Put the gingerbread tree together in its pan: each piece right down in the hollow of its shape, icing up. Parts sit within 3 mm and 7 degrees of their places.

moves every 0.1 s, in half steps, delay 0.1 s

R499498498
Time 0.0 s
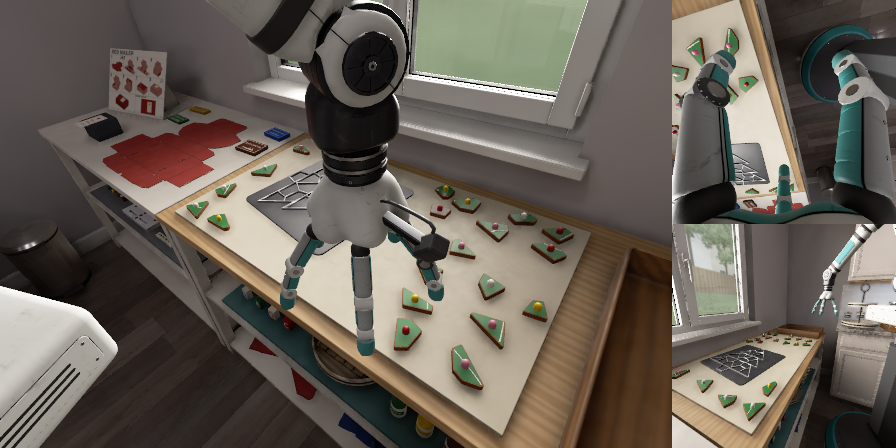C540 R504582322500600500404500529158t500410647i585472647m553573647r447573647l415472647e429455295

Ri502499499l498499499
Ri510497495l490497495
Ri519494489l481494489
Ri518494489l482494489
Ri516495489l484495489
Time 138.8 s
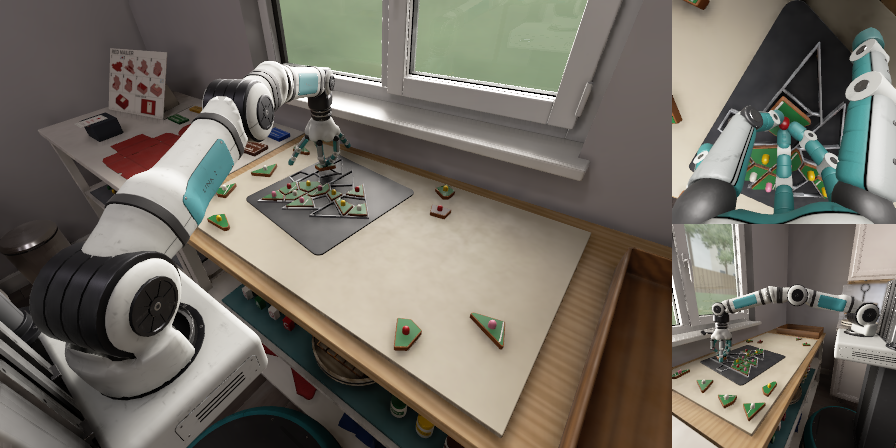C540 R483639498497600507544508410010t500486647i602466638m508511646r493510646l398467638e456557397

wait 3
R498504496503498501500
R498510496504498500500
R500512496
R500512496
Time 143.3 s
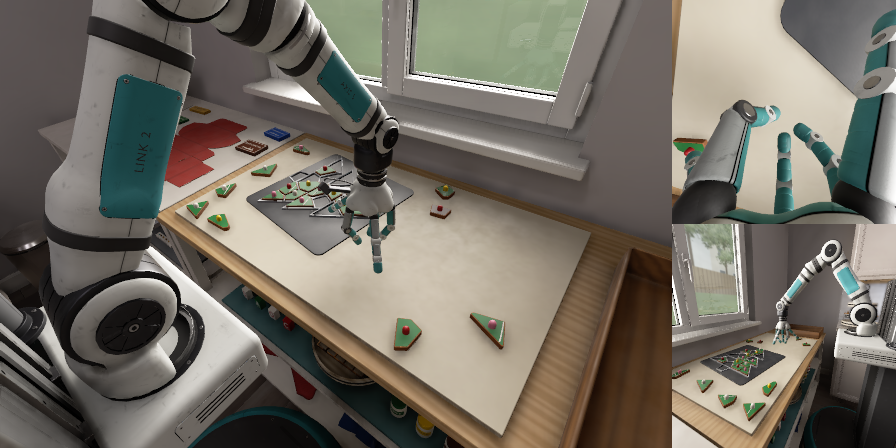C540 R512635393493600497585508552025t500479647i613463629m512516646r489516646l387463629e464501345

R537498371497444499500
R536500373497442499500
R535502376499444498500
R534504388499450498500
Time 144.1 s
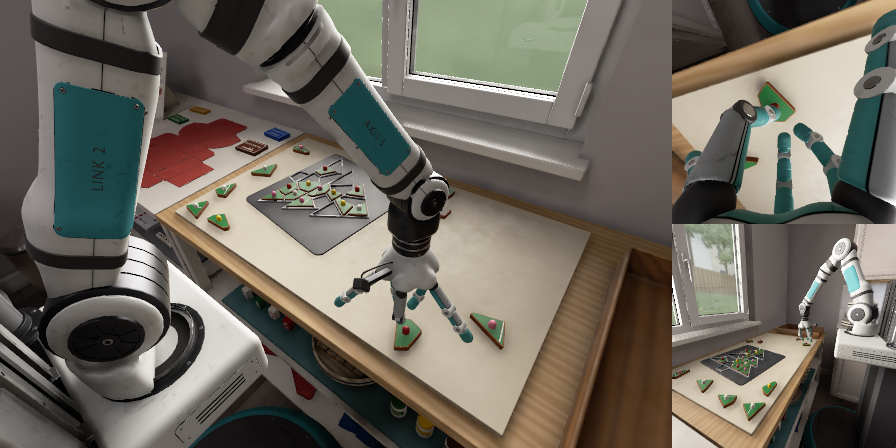C540 R525637348497600493532507595025t500479647i613463629m512516646r488516646l387463629e465497328

R503504485498494501500
R502502495
hold
hold
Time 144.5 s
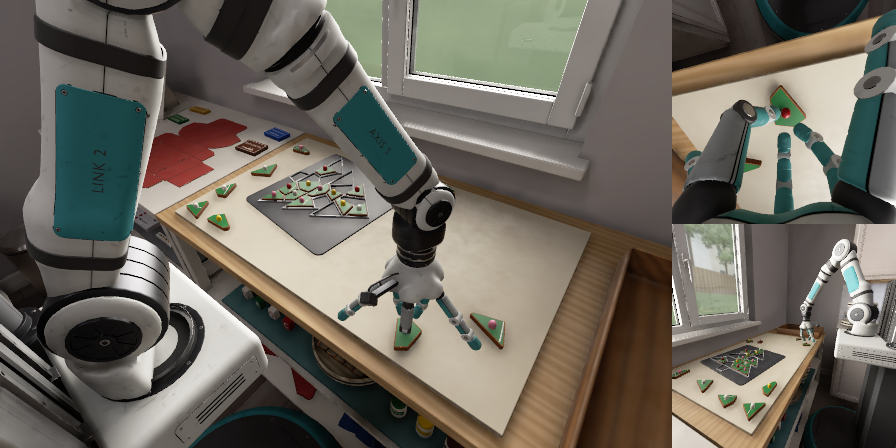C540 R525638346497600493529508595025t500479647i613463629m512516646r488516646l387463629e466497328

hold
hold
hold
R498500501
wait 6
R498510501t500504499m498498500r501498500
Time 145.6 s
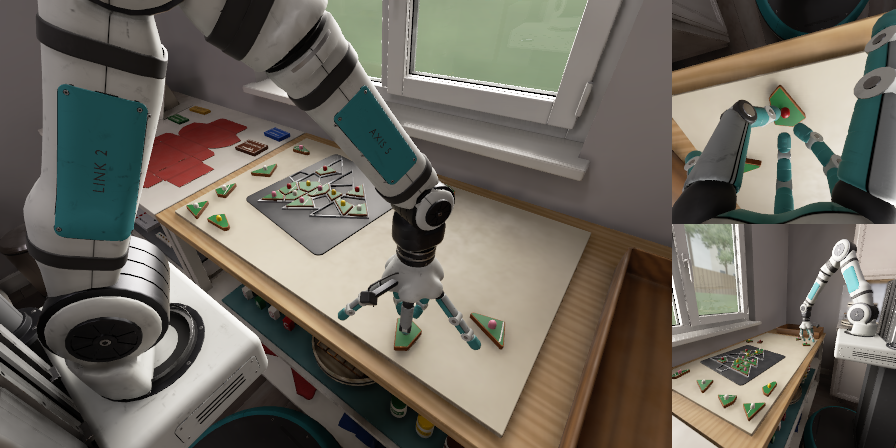C540 R525639346497600493529508595025t500479647i613463629m512516646r489516646l387463629e466498328

R496524502i499500501m499499500r500499500
R497530499499500498500t500504498i496501504m498498499r501498499l503501502
R499526498t500502500i499500500m499499500r501499500l500501500
R499518498t500504501i501500499m498497501r502497501l499500499
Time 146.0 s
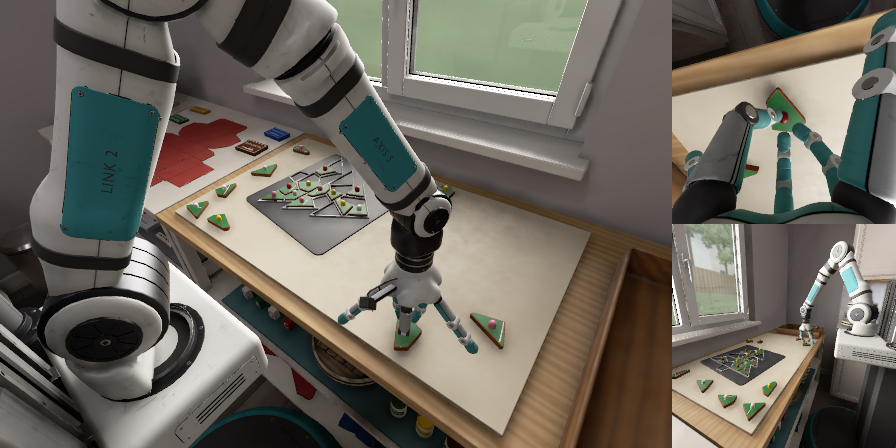C540 R525644346498600492529508595019t500483646i611464631m511515646r489515646l389464631e470500330

R499512498t500503501
R499506498502500499500t500504500m497496500r503496500
Rt500501500m497496500r503496500
R499504498m497496500r503496500
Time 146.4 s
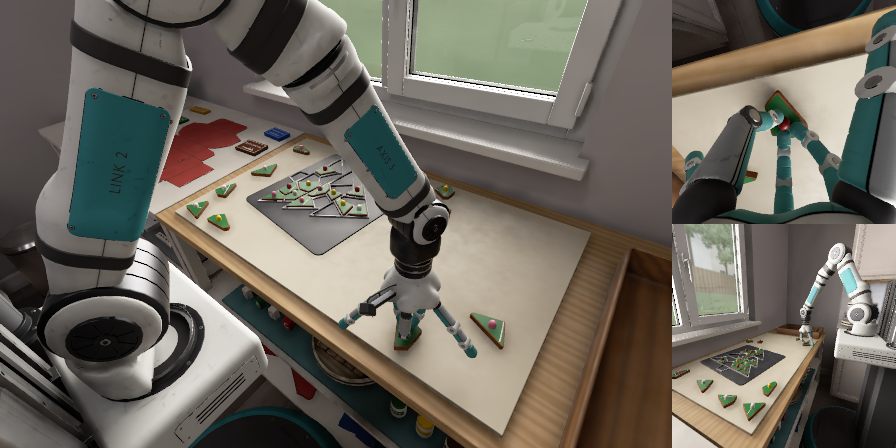C540 R525646346498600493529507595012t500486647i613463629m509511647r492512647l387463629e471500330

Rm499500500r503496500
Rt500505498i498500502m498499499r501499499l502500501
Rt500506497i495502504m498499498r501499498l505502505
R496500497t500505497i495502505l506502505
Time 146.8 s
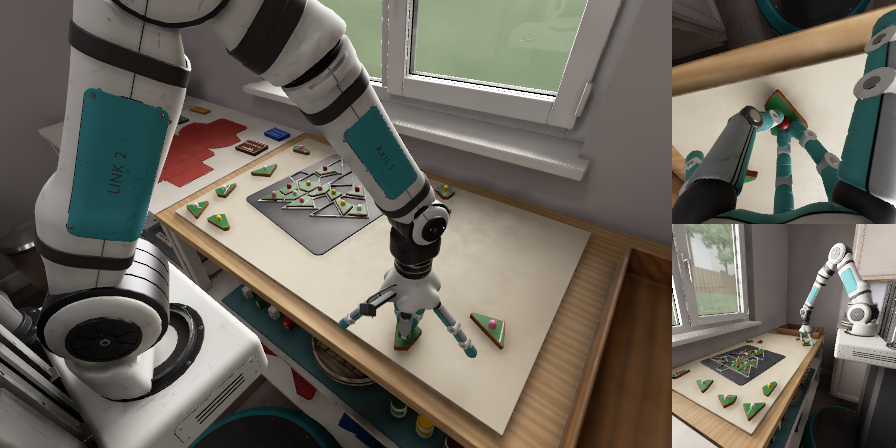C540 R525646346498600493529507595010t500486647i612463629m508510647r493510647l388464630e471500330

R497494499i495502504l506502505
R497484506500502500500t500504498i495502504
R495476516500506500500i497501503m499497498r502497498l504501503
R490470541500514500500i496501503l504501503
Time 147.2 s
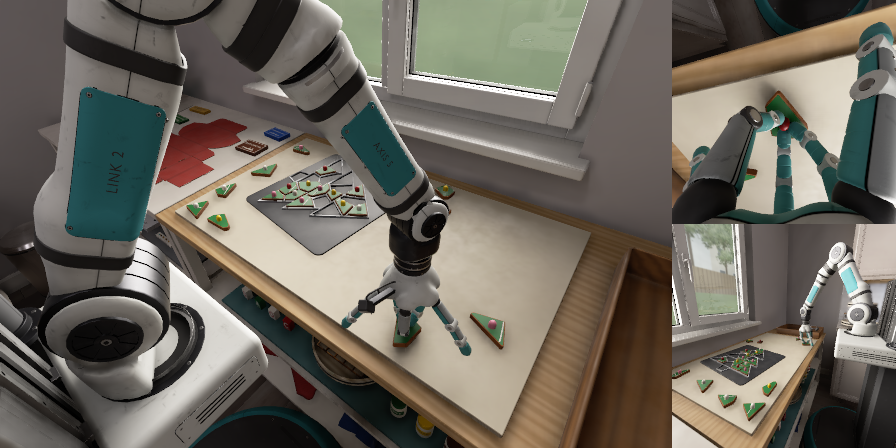C540 R525643348498600493531507595010t500487646i606466635m508511646r492511647l395466635e469499330

R483468572500524500500
R476468601500532500500i499500501
R473472618501538502500i499500501m498497499
R472480625501540502500
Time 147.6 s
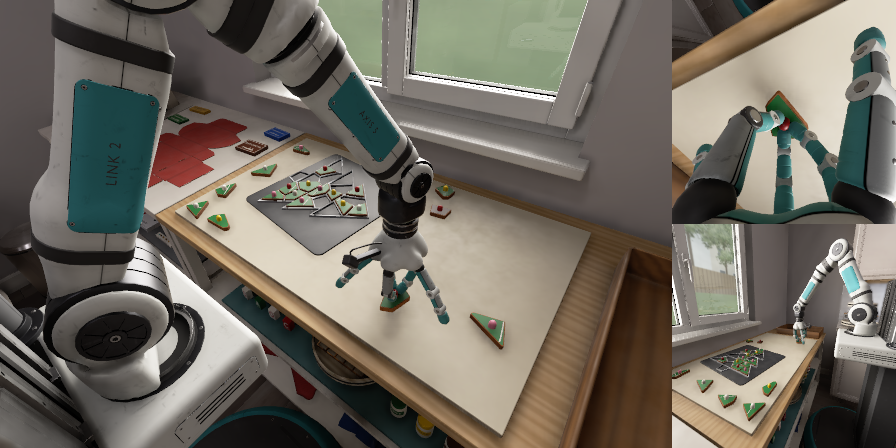C540 R520637369496600493552508585010t500487647i604466637m508511646r492511646l398467638e465499336

R472484627503540501500i502499498
R470488628502540499500
R470492628502542499500
R470498628501542502500i499501501
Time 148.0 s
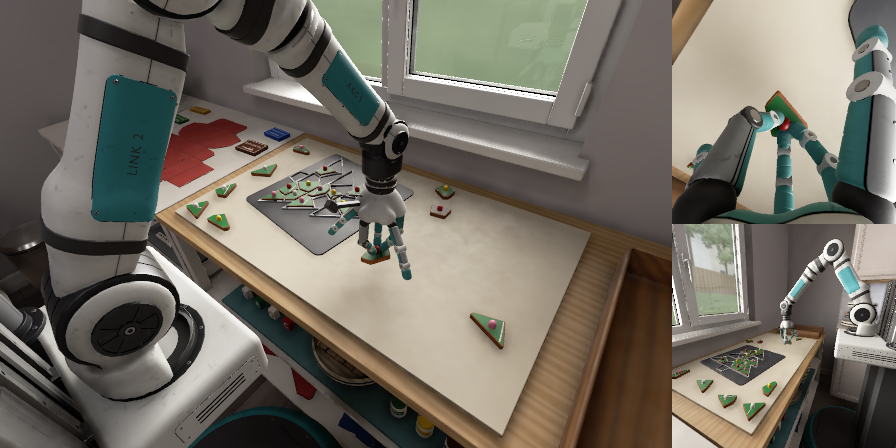C540 R514634394495600494573508568010t500487647i605466636m508511647r492511646l398467638e464501344

R472498627503542501500
R472498627503542501500
R471498626503542501500
R471500626503542501500
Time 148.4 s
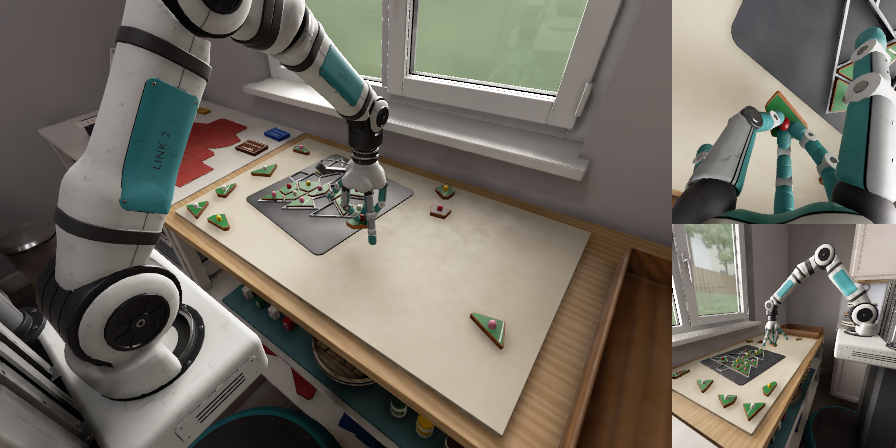C540 R508634422493600496590508542010t500487647i604467637m508511647r492511646l398467638e464508358

R473500627502540499500
R472498625502540499500
R473498622503540501500
R476504609503536501500
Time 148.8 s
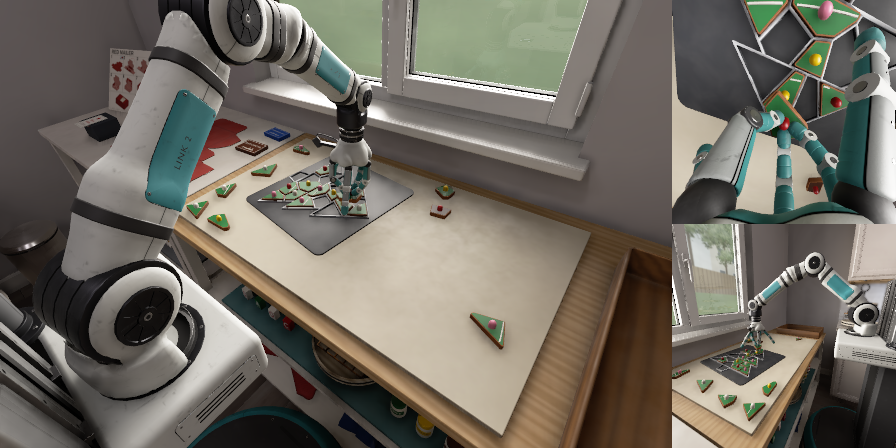C540 R501634454492600499599508508010t500487647i603467637m508511647r492511646l398467638e464522375

R479510594503532501500
R485514571502524499500
R489516548502516499500
R495516525503510501500
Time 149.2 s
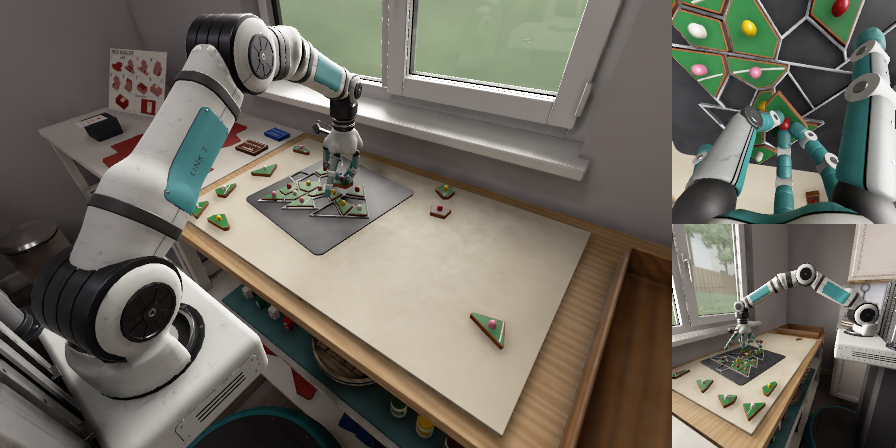C540 R497637470492600500599508491010t500487647i603467637m508511647r492511646l398467638e463532383

R498510510
R499504503
R499500498
hold
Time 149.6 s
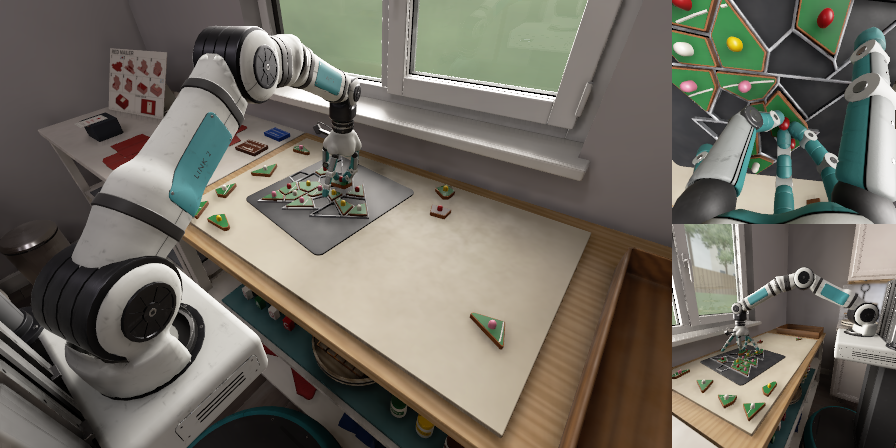C540 R496639472492600501599508488010t500487647i603467637m508511647r492511646l398467638e463536386

hold
hold
hold
hold
R501496497
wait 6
R500504496
R499510494501498497500t500503499m498496498
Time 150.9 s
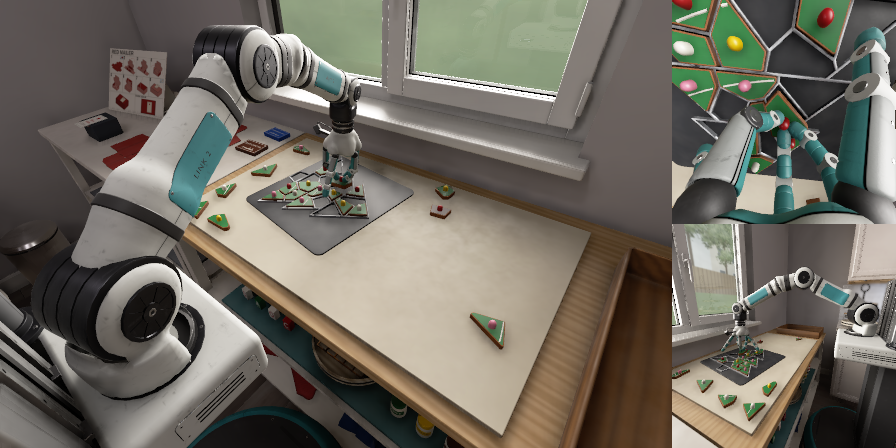C540 R496639472492600501599508488010t500487647i603467637m508511647r492511646l398467638e463536386

R500514496
R501512497502500499500
R501510497
R501506497
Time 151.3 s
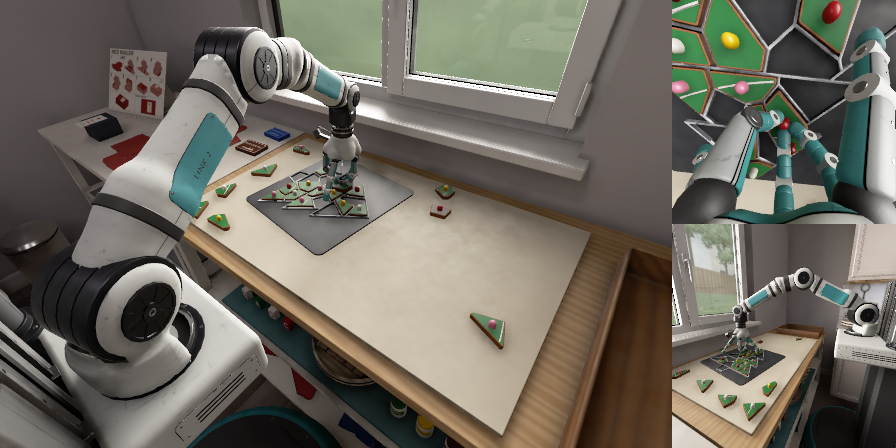C540 R497643472493600502599507488010t500486647i603467637m508510647r492510646l398467638e463536386

R499506498
R499506498
R501506497m499498498r501499499
R501504497
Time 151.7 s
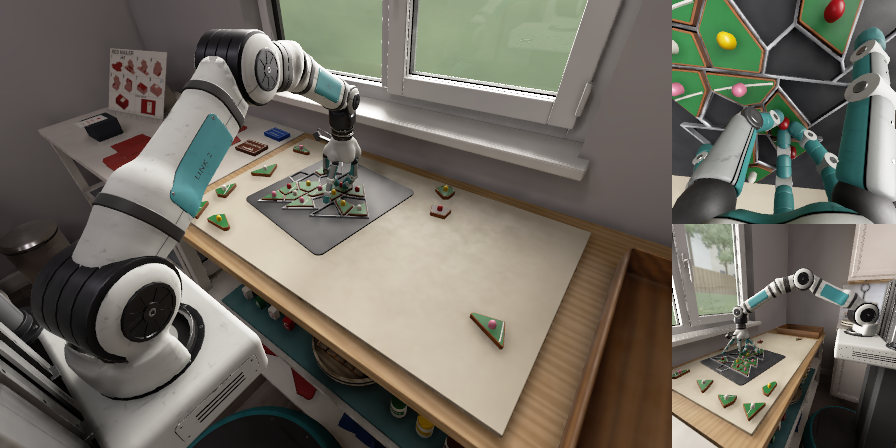C540 R496644472493600502599507488010t500486647i603467637m508510646r492510646l398467638e464537387

hold
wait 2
R500498496t500502499m499498499r501499500
Rt500499500m500499500r500499500
Rm500501500r499500500
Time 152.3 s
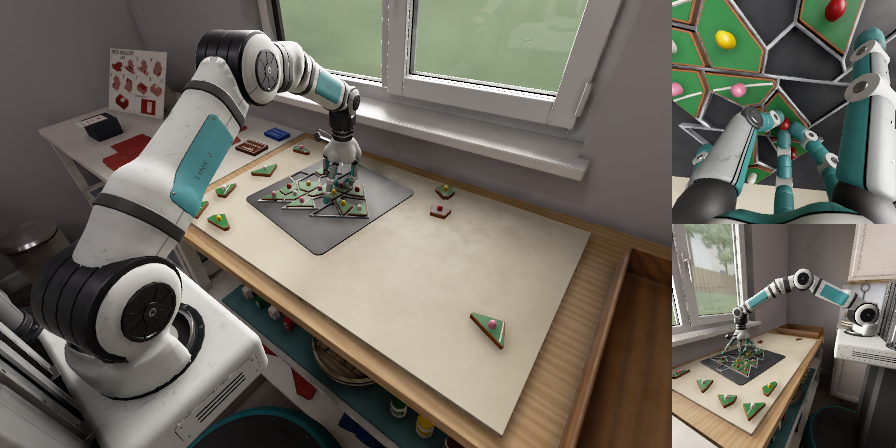C540 R496645472493600502599507488011t500485647i603467637m508511646r492511646l398467638e464537387

R501498497t500499500m501501500r499501500
Rt500499500
R499496498t500499500m501501500r499502500
R499494498t500495500i501500500m503504500r496505500l499500500
R501490497i505498496m503505500r496505500l495498496
R501484497i506498494l493498494
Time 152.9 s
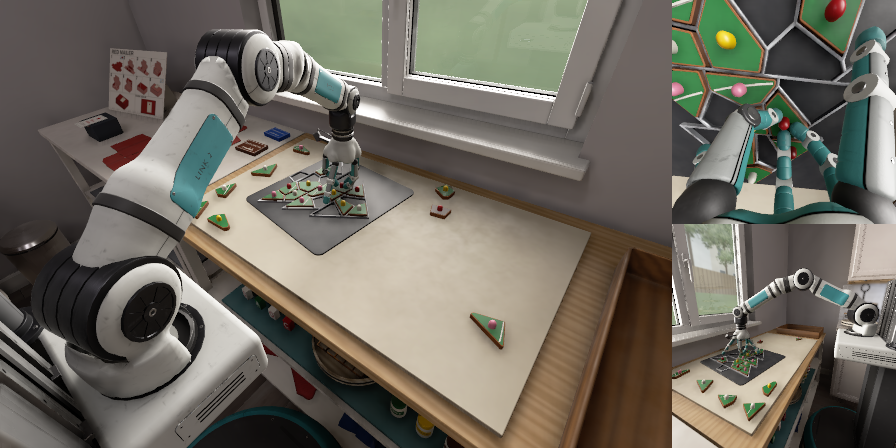C540 R496644472493600502599507488018t500482647i605466637m510513646r490514646l397466637e464537387

R501478497i506498494l496499496
R504474495500496500500t500500499i506498494
R513474491500488500500
R535476480500472500500
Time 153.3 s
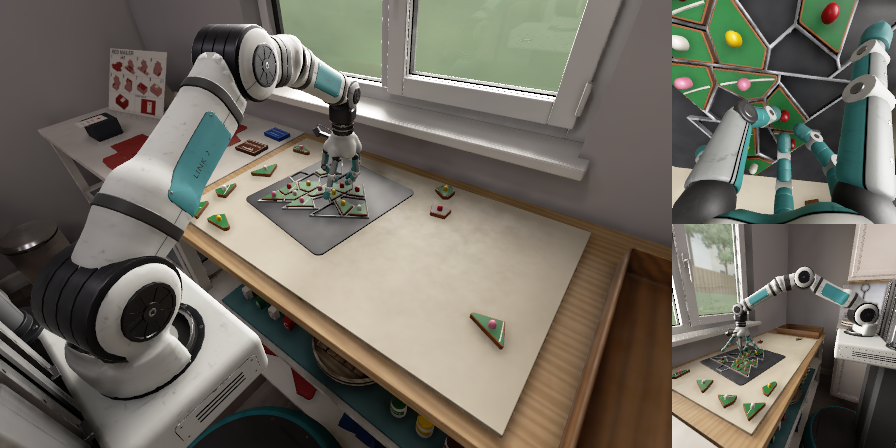C540 R498639471493600501599507493024t500480646i608465634m512516646r488516646l395466636e464535385

R559478470500456500500
R582482458500440500500
R594486451500428500500
R599490448500422500500
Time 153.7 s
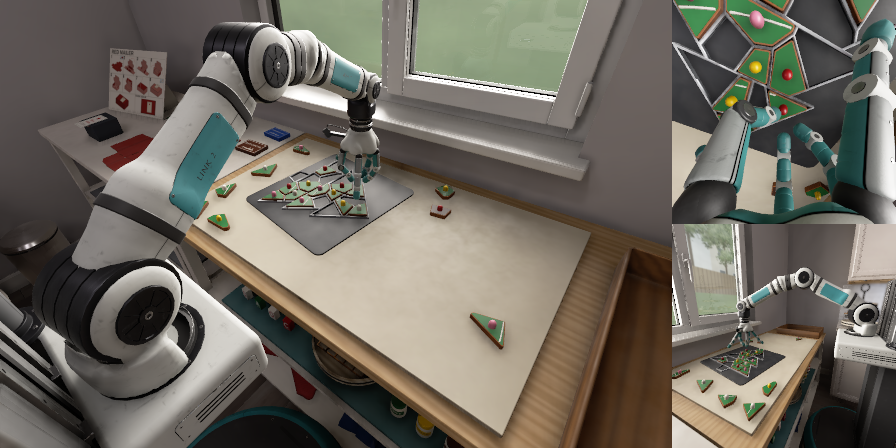C540 R514636463493600498593507535024t500480646i608465633m512516646r488516646l395466636e471535382

R601494447499420498500
R600496446499420498500
R600498446497420499500
R601500447497420499500
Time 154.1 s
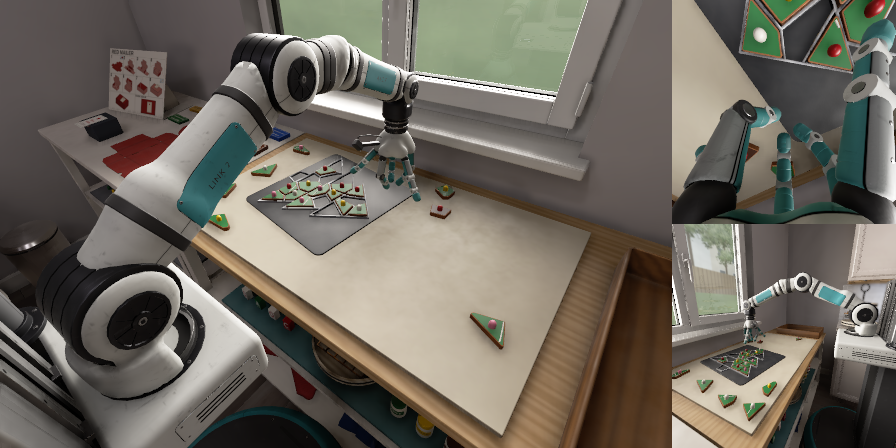C540 R534635453495600495563507577024t500480646i608465633m512516646r488516646l395466636e478538379

R596500450500422500500
R586502453500430500500
R575506459499440498500
R559508470499454498500
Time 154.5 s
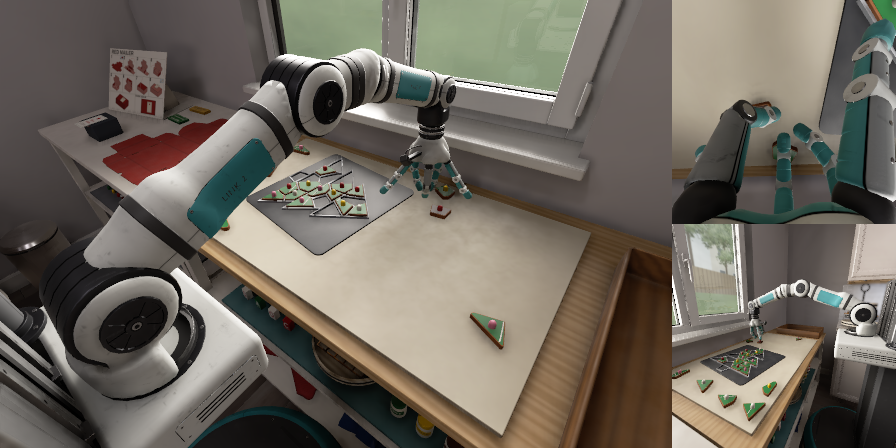C540 R556636442499600492507508599024t500480646i608465633m512516646r488516646l395466636e489547375

R540508477499468498500
R522506486502482499500
R510504493502492499500
hold
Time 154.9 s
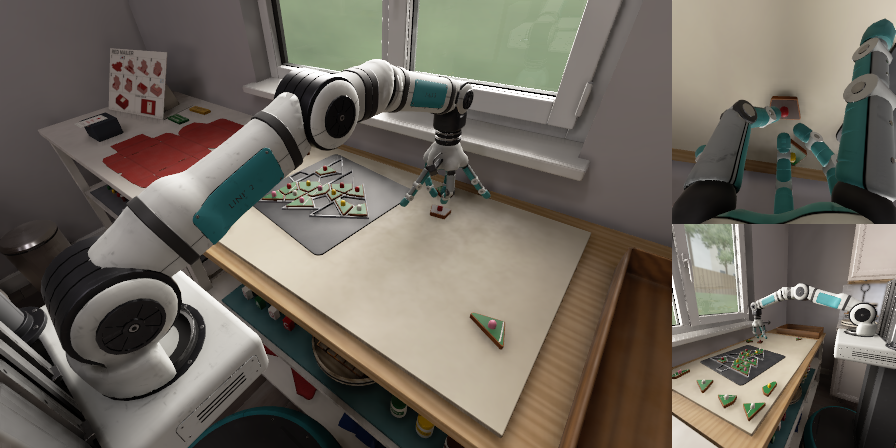C540 R562638439501600493491507599024t500480646i608465633m512516646r488516646l395466636e491550374

hold
R499498498500500500500
hold
hold
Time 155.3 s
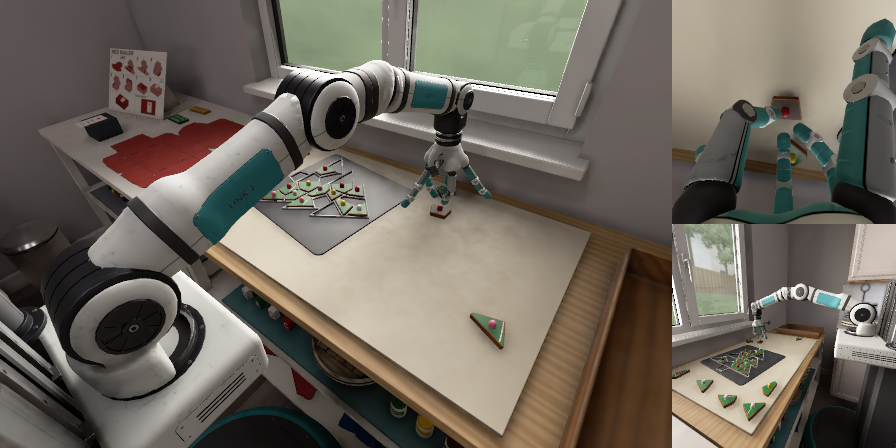C540 R562638439501600492491508599024t500480646i608465633m512516646r488516646l395466636e491550374

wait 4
R497512499t500501500m499499500r501499500l492497493
R497526499t500501500m500501500r500501500
R498532496t500503499i503499497m499498499r502498499l494498495
R498526496t500501500i505498496m500499500r501500500l496499496
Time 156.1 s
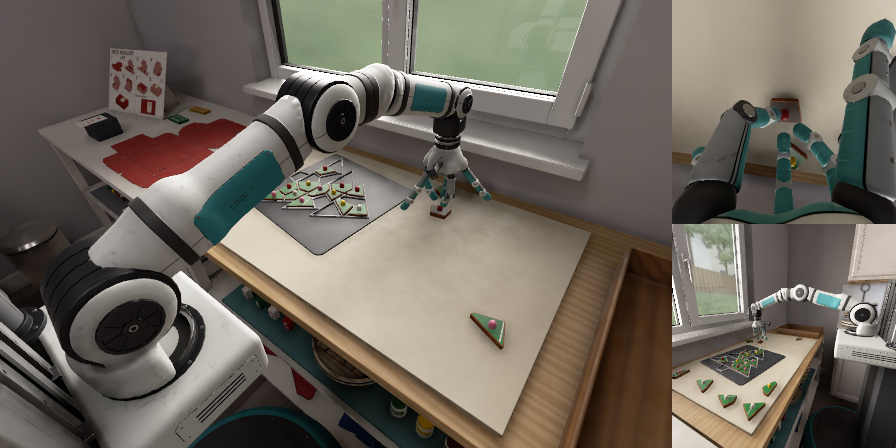C540 R562641439501600492491508599023t500481646i608465633m512516646r488516646l391464633e492551374

R499518498t500503501m498497501r502497501
R499510498t500503501r502497501
R499506498t500504500m497497500r502496500
Rt500506500m497496500r500499500
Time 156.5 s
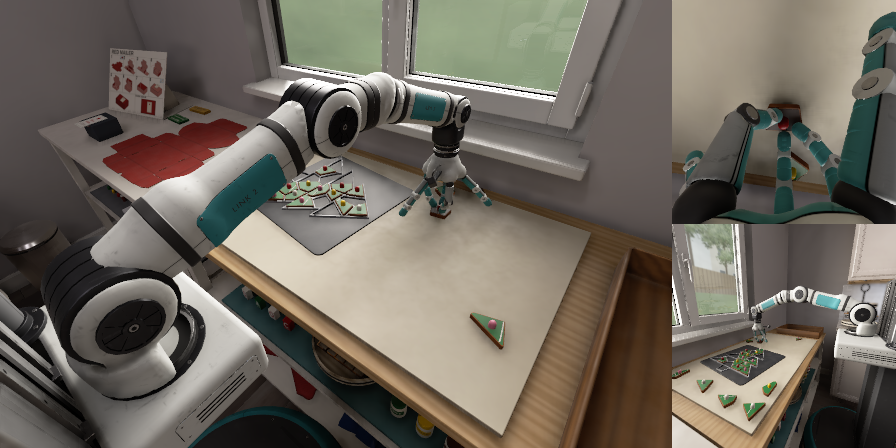C540 R562646439501600492491508599017t500484647i612464630m510514647r490514647l387463629e492553375

Rt500501499m497496500
Rt500500499m497496500
Rm497496500
Rt500506498i499500501m499499499r503496498l502500502
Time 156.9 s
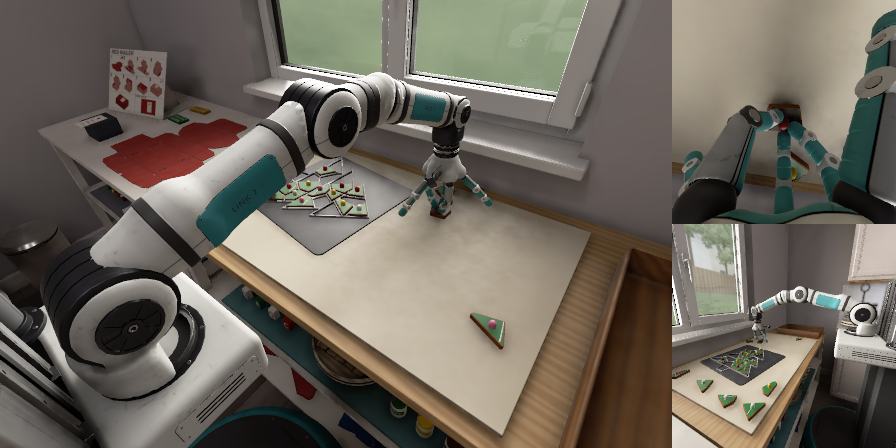C540 R562646439501600493491508599014t500485647i613463629m507510647r489514647l387463629e492554375

R500498496t500508498i495502505l505501504
R500494496i494502505m500500499l506502505
R493484499500502500500t500505498l506502505
R483474507500508500500i497501502m499497498r502494497l505502504
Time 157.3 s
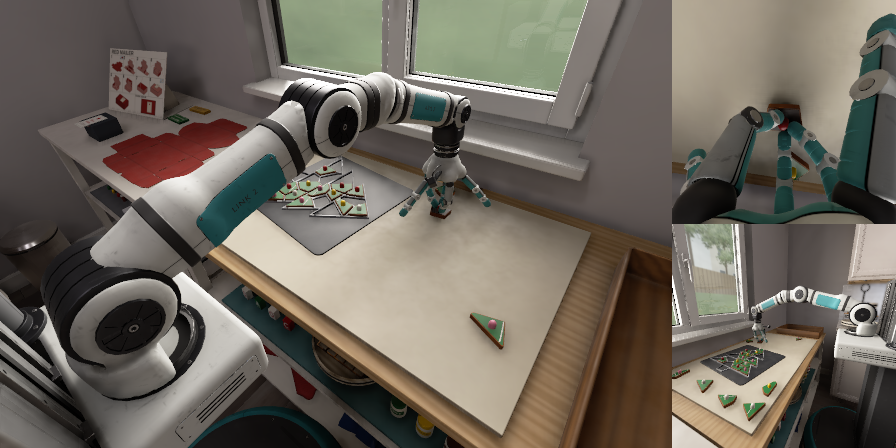C540 R562645439501600492491508599012t500487647i608465634m507511647r491514647l392465633e492552375

R459468521500522500500i495501503m498495497r501498499l504502504
R433466535500534500500r501499499l504502503
R408468548500548500500
R392472556500558500500
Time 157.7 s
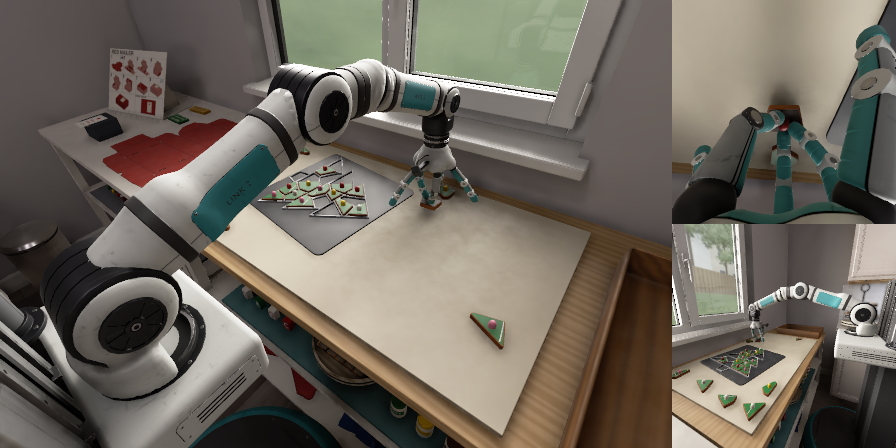C540 R551639445499600492511508599011t500487647i603466637m507511646r491512646l397467637e485545377

R385478560500560500500
R385484560500560500500
R385488560501562502500
R386492562501562502500
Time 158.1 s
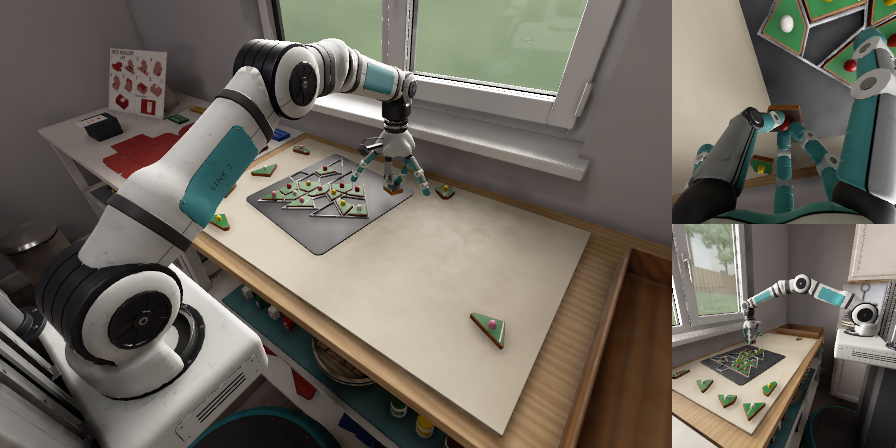C540 R526635459497600493554507584011t500487647i602466637m507511646r491512646l398467638e474539382

R386494562501562502500i499501501m499496498r502500500
R385496560501562502500
R385498560501562502500
R385498560500562500500
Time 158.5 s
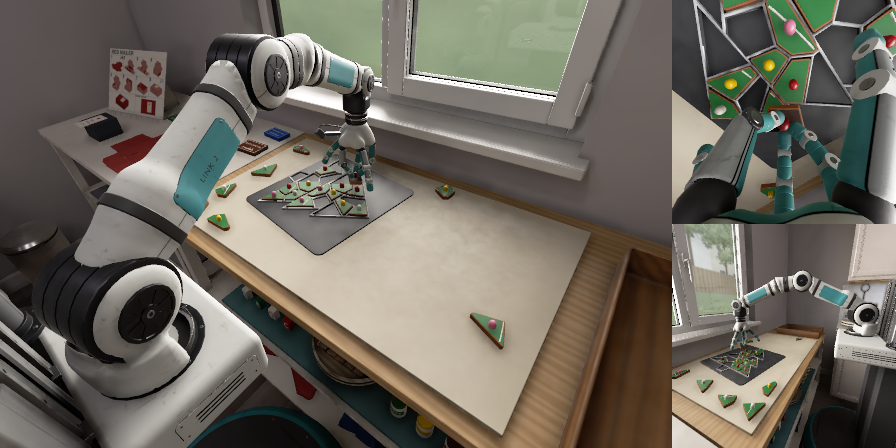C540 R503634471494600495583508555011t500487647i602467638m508511647r492512646l398467638e466539387

R386498559500562500500
R388498558503560501500
R399504553503556501500
R413508545501548502500
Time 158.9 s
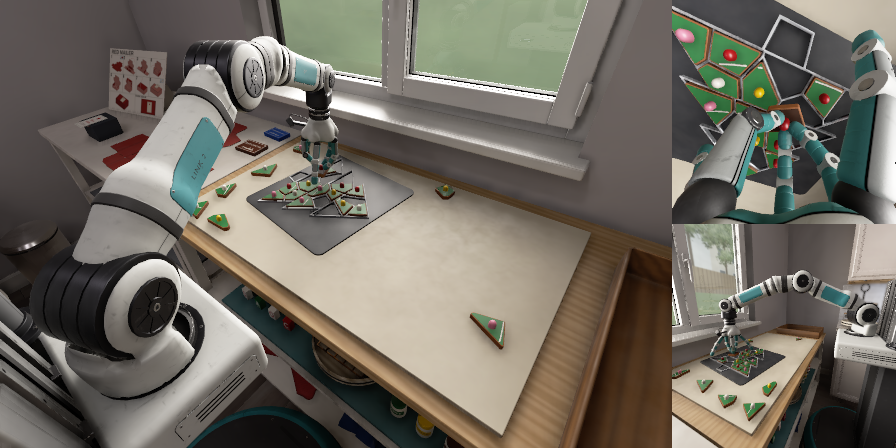C540 R478634485493600499599507512011t500487647i601467638m508510647r492512646l398467638e455541392

R434514534500536500500
R456516523502526499500
R476514510503514501500
R488508504501506502500
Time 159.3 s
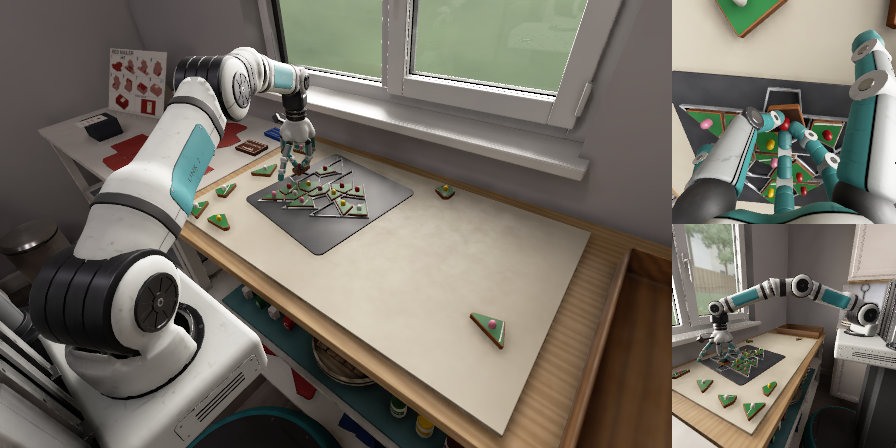C540 R463638494493600501598507483011t500487647i601467638m508510647r492512646l398467638e448547396

R496504497
Rm497496497r500500499
R501498497
hold
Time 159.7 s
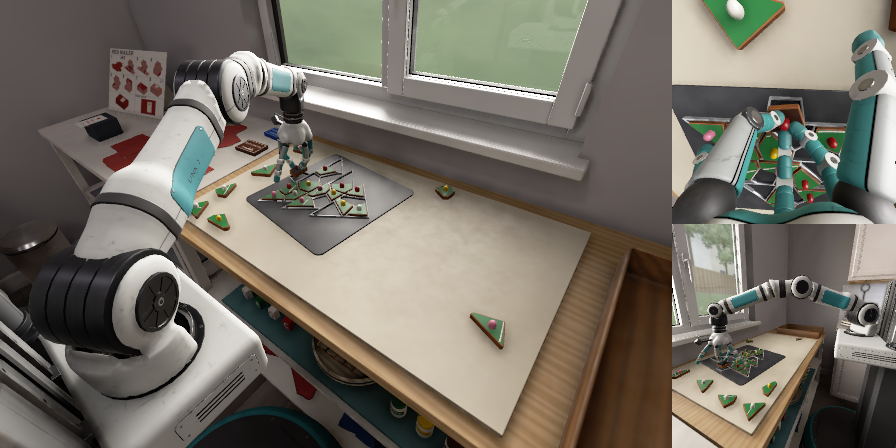C540 R461639494492600501598508481011t500487647i601467638m508510647r492512646l398467638e447548397

hold
hold
hold
hold
R501502497502504499500
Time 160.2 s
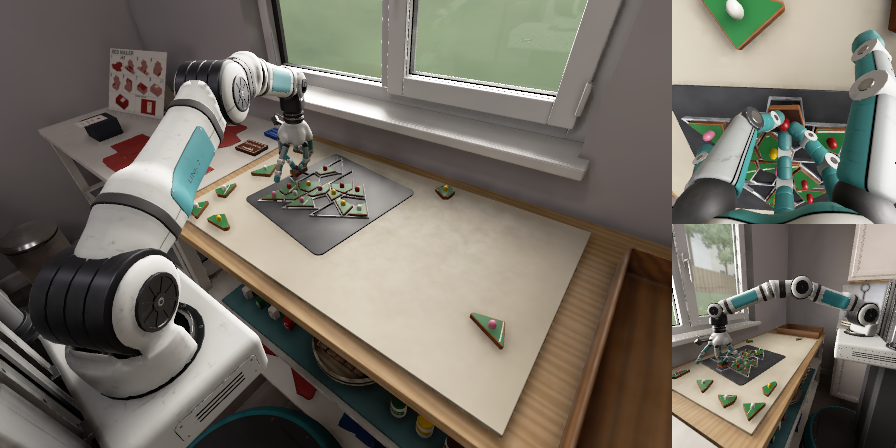C540 R461640494492600501598508481011t500487647i601467638m508510646r492513646l398467638e447549397

R501506497502508499500
R500510496
R499510498500502500500
R499508498m498496498r499500501
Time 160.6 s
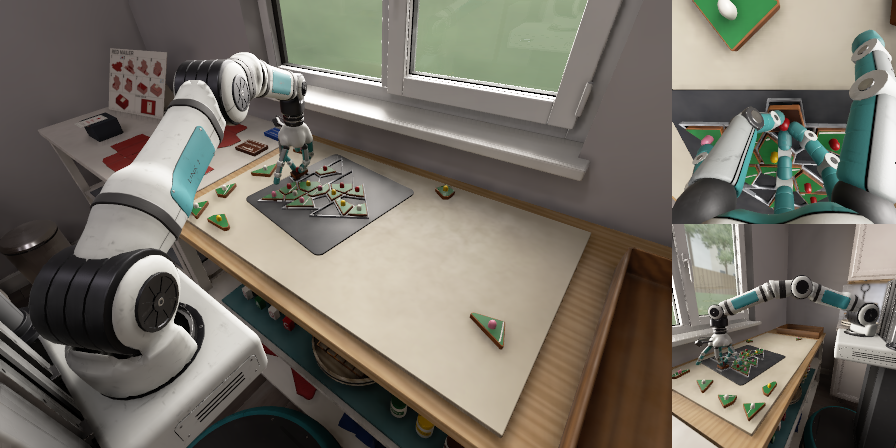C540 R461642494493600502597508477011t500487647i601467638m508510646r492513646l398467638e447549397

R501506497
R501506497r501498499
R501506497
R501504497
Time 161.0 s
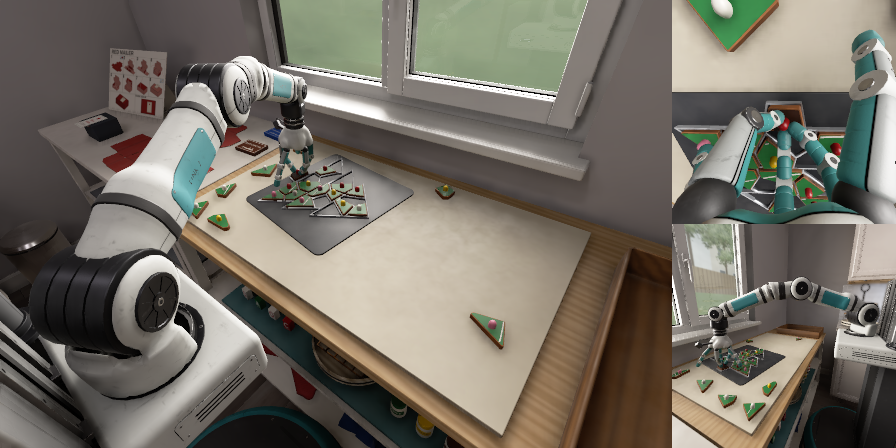C540 R461644495493600502597508477010t500487647i601467638m507510646r492512646l398467638e447550397

R501504497r500499500
hold
R500504496
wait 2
R502496495
R501490493
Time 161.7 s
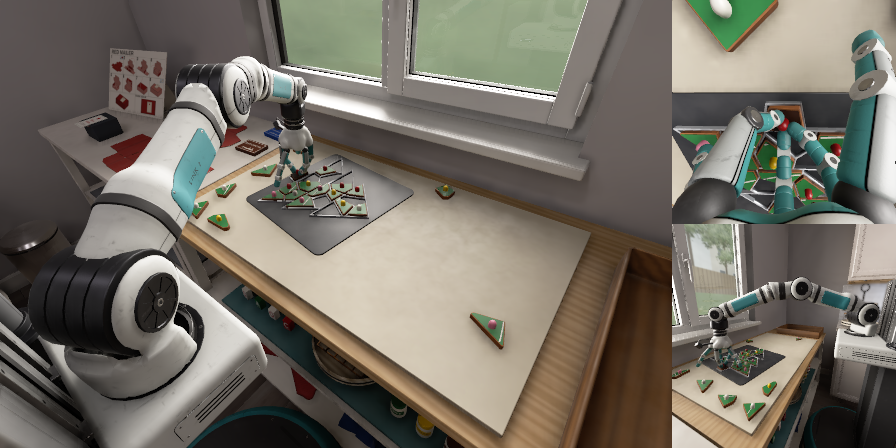C540 R461644495493600502597507477010t500486647i601467638m507509645r492511646l398467638e448550397

R501490493500498500500
hold
hold
R501500497
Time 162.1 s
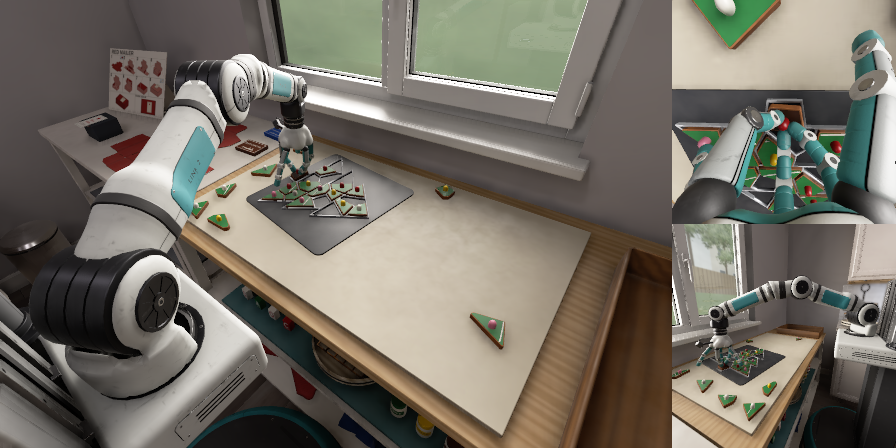C540 R461643494493600502597507478011t500487647i601467638m507510646r491512646l398467638e448549397

R501504497
R500506496
R498504496
R498502496m500497499r501499499
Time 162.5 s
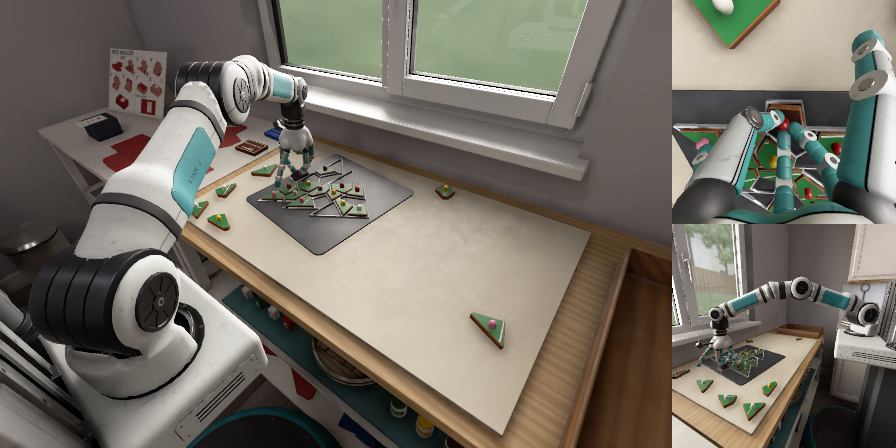C540 R461644494493600502597507478010t500487647i601467638m507510646r491512646l398467638e448549397

R501502497
hold
hold
Rt500503499m499497499
